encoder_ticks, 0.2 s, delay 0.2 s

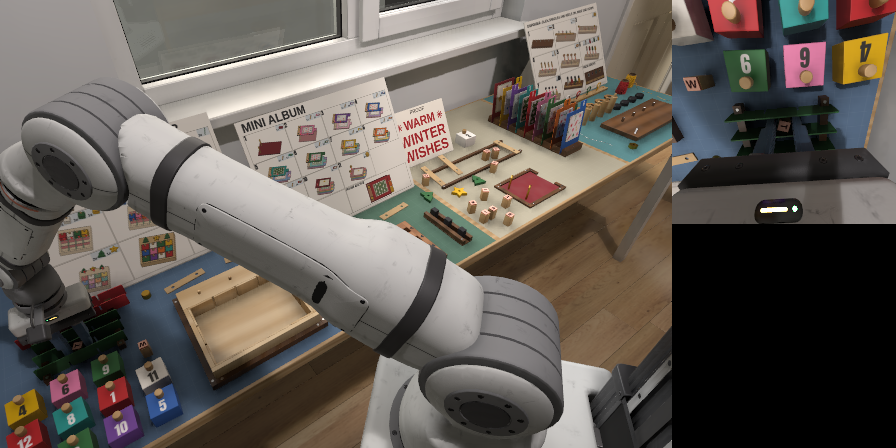R joints 5 62 74 0 44 37, 717 -52 771, 1 0 -100, 67 75 1, 23. Torso joints 504. Base. Camera 133 238 1416, 21 -73 -65, -97 -26 -3
2100,2748,2889,2052,2547,2468,23,504,0,0,2048

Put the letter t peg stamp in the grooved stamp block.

2101,2747,2889,2053,2550,2468,7,504,0,0,2048
